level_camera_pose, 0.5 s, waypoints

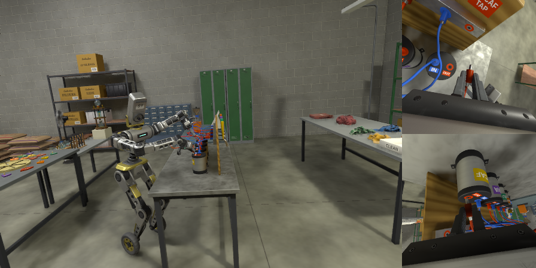R -109 534 1861, 47 63 62, -83 6 56, 15. L -87 411 1906, 49 83 -27, 3 -33 -94, 15. Base. Camera 1500, -2 21 98, 100 7 0
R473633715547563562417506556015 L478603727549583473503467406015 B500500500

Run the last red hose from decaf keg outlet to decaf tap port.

R482634727553550569421500561000 L501612729549581468495466406000
